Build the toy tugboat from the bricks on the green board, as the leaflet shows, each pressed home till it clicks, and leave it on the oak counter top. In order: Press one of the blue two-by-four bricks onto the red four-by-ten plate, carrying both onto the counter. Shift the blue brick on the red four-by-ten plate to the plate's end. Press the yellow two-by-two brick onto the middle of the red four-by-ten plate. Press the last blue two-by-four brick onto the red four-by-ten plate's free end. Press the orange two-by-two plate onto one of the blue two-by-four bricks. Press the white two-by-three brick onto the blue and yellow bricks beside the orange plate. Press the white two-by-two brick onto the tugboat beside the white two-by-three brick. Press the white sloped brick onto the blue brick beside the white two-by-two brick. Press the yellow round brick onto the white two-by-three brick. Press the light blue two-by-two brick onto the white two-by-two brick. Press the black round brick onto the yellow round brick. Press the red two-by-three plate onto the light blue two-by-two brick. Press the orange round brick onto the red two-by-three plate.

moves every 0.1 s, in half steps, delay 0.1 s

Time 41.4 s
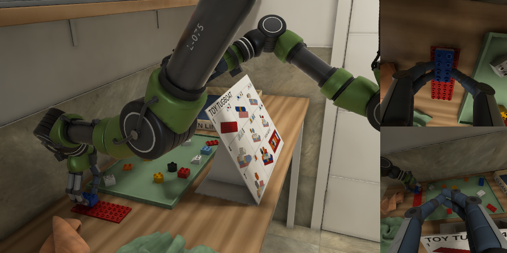C523 R502558469424556532542506590000t500496645i512504646m488505646e613565418 L424628438499600494540506592025t500520644i512478646m488478646e486551375

R501500499
hold
L503502500
L503506500
L503510500
L503510500
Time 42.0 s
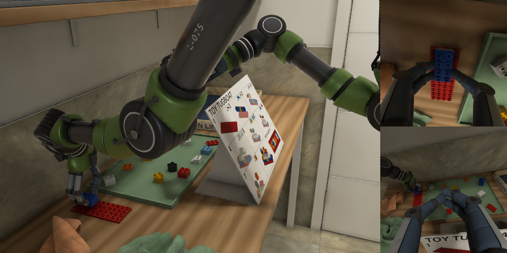C523 R502558469424556532542506590000t500496645i512504646m488505646e613565418 L424629438499600494540506592025t500520644i512478646m488478646e486551376

L503510497
L503512497
L501512499
hold
hold
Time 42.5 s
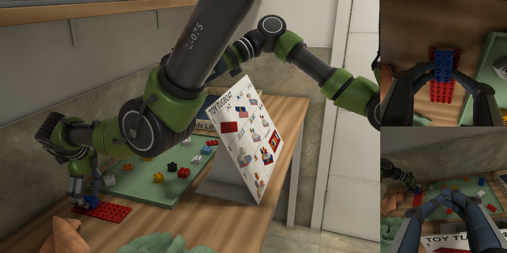C523 R502558469424556532542506590000t500496645i512504646m488505646e613565418 L425631438499600494540506592025t500520644i512478646m488478646e486551376

hold
L501506499
hold
hold
L501516499
L503526497
